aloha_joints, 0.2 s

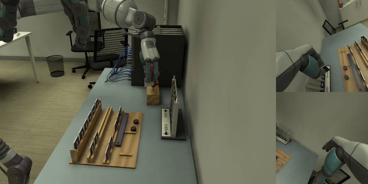R joints 16 124 23 119 102 -57 45, 605 -339 1339, 0 0 -100, 100 0 0, 119, tips 21 -14 152, 30 130 154, 6 130 155. L joints 118 49 -104 90 115 -46 -37, 782 171 1030, 3 -2 -100, -39 92 -3, 0, tips 21 -48 153, 29 -69 154, 6 -68 155. Torso joints 490. Base. Camera 808 -720 1433, -7 88 -47, 100 8 0
[2.053, 0.849, -1.822, 1.576, 2.014, -0.809, -0.647, 0.00, 0.021, -0.048, 0.153, 0.029, -0.069, 0.154, 0.006, -0.068, 0.155, 0.278, 2.168, 0.400, 2.078, 1.776, -1.001, 0.782, 1.00, 0.021, -0.014, 0.152, 0.030, 0.130, 0.154, 0.006, 0.130, 0.155, 0.490, 0.000, 0.000, 0.000]

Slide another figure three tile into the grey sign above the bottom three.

[2.112, 0.853, -1.890, 1.592, 1.922, -0.726, -0.438, 0.00, 0.021, -0.061, 0.149, 0.029, -0.060, 0.151, 0.006, -0.063, 0.153, 0.278, 2.168, 0.400, 2.078, 1.775, -1.001, 0.781, 1.00, 0.021, -0.014, 0.152, 0.030, 0.130, 0.154, 0.006, 0.130, 0.155, 0.490, 0.000, 0.000, 0.000]
